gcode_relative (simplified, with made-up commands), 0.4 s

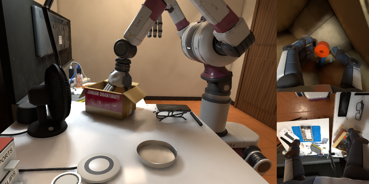R 457 47 326, 0 0 -100, 0 100 0, 126, tips 0 -75 145, 23 74 147, 0 74 147, -23 74 147. L 627 253 29, 14 7 -99, -94 -30 -15, 52, tips 0 36 145, 23 -34 147, 0 -34 146, -23 -34 146. Camera 641 975 301, -14 -95 -28, -99 13 6

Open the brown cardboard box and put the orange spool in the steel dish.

T1 G91 G1 X0.0 Y0.1 Z0.0
T2 G91 G1 X0.3 Y0.4 Z-1.2 A0.0 B0.0 C0.0 S52.2
